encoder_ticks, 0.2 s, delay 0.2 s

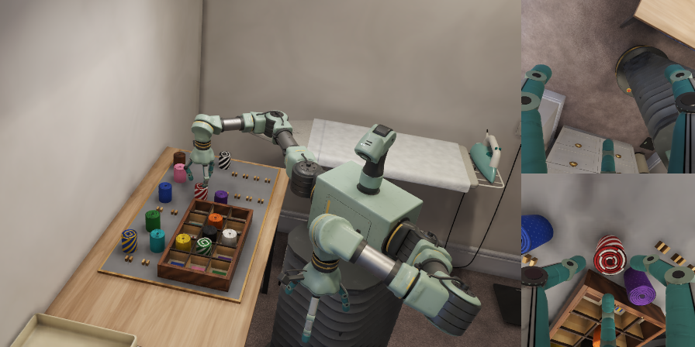R joints 88 122 -87 101 -124 109 -7, 121 -674 919, 0 0 -100, -65 76 0, 63, tips 0 -40 146, 34 19 147, -34 20 146. L joints 117 37 -86 106 -109 129 -63, 422 163 1126, 0 0 -100, 0 -100 0, 142, tips 0 82 147, 71 -41 147, -71 -41 147. Torso joints 322. Base. Camera 1119 604 2014, -61 -58 -54, -73 67 10
3044,3438,1053,3193,638,3293,1965,63,0,-40,146,34,19,147,-34,20,146,3383,2470,1065,3257,804,3512,1329,142,0,82,147,71,-41,147,-71,-41,147,322,0,0,2048

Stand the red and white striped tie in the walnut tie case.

3058,3440,1019,3184,641,3265,1968,63,0,-39,146,34,20,147,-34,19,146,3383,2470,1065,3257,804,3512,1329,142,0,82,147,71,-41,147,-71,-41,147,322,0,0,2048
